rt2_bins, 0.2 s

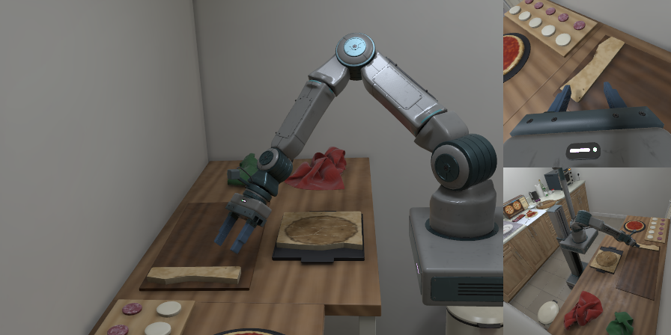R 609 87 77, 49 53 -70, 69 -72 -6, 63. Base. Camera 299 1422 707, 17 -94 -31, -99 -15 -7

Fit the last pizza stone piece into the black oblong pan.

0 140 134 127 126 127 100 110 128 128 128
